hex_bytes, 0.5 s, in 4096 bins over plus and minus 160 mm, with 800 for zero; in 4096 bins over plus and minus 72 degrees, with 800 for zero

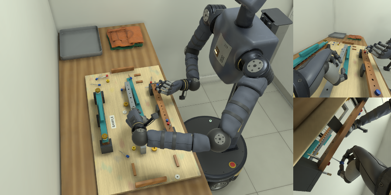R 61 1004 991, -93 -23 28, -25 -17 -95, 2, tips 18 34 106, 19 56 108, 7 46 62, -10 43 56, -22 42 51. L -5 1032 807, 36 70 61, 69 23 -68, 8, tips 18 -30 106, 18 -64 108, 7 -43 74, -10 -41 66, -21 -40 59. Base. Camera 1143, 1 75 67, 100 -1 0

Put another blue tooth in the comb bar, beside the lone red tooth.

9617C67AF800800800FFF800800800800800800800800800800800800800800800800800800800800800E98800800800800800800800800800800800800800800800800800800
